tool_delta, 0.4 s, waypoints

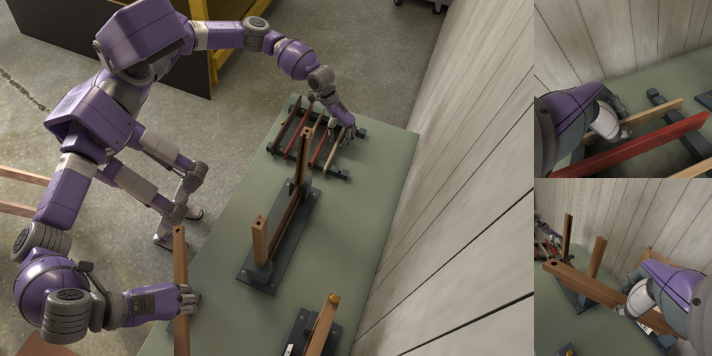R -182 789 209, 23 94 25, 96 -26 8, 18, tips 16 29 125, 22 62 126, 4 62 125, -13 64 121. L 236 1036 796, -11 93 -35, -90 5 43, 18, tips 15 -31 124, 21 -64 126, 4 -64 125, -13 -64 122. Base. Camera 1818, 0 85 53, 100 0 0

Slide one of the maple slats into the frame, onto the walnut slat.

R500500500500500500485t500514496i500493498m500494498r500500500 L500500500500500500485t501491500i500506500m500507500r500507500
